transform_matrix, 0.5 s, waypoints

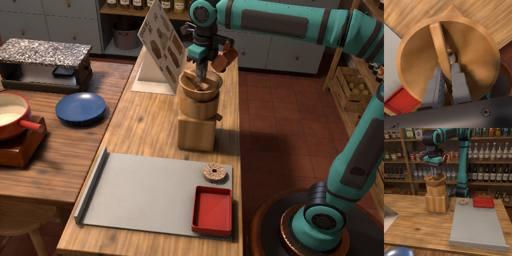R 569 -24 263, 0 0 -100, -24 -97 0, 12. Camera 289 908 860, 23 -73 -64, -94 -35 5
matrix: 0.972 -0.235 0.003 0.569 -0.235 -0.972 0.002 -0.024 0.002 -0.003 -1.000 0.263; gripper: 0.012

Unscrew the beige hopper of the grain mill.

matrix: 0.973 -0.232 0.002 0.569 -0.232 -0.973 0.003 -0.024 0.001 -0.003 -1.000 0.263; gripper: 0.037
